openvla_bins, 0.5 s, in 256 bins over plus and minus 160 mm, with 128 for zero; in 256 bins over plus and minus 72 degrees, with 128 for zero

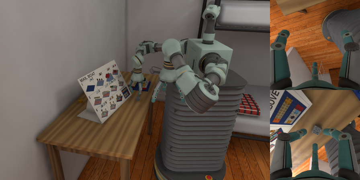R 15 10 1426, -2 89 45, 99 7 -10, 53, tips 0 -34 146, 30 17 146, -30 18 146. L 159 29 972, -2 90 44, -3 -44 90, 142, tips 0 82 147, 71 -41 147, -71 -41 147. Base. Camera 714, 2 -90 -44

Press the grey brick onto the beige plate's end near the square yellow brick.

127 127 129 128 128 128 95 128 128 128 128 128 128 128 128 128 128 128 128 128 128 128 255 128 128 128 128 128 128 128 128 128 128 128 128
